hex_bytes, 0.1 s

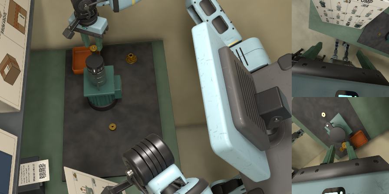R -211 1034 878, 1 100 -1, -93 1 38, 35. L -20 877 302, 0 100 0, -22 0 98, 110. Base. Camera 1337, -3 84 54, 100 4 0

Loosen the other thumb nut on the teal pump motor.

7C883E86580E7FB96BAEF800800800800800800000800800800
